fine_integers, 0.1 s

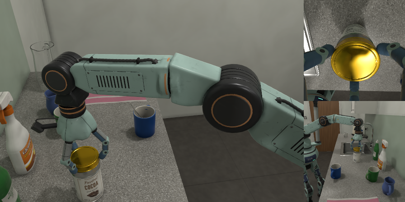R 620 235 147, -1 0 -100, 28 -96 0, 77, tips 0 -44 146, 42 24 146, -41 24 146. Camera 165 543 672, 49 -67 -56, -81 -59 -1
62049,23496,14674,31091,4502,-114,7707,0,-4437,14587,4166,2391,14641,-4087,2362,14650

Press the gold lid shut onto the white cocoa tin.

62130,23555,14074,31097,4502,-99,6232,0,-1083,13457,-320,-34,12640,218,-47,12651
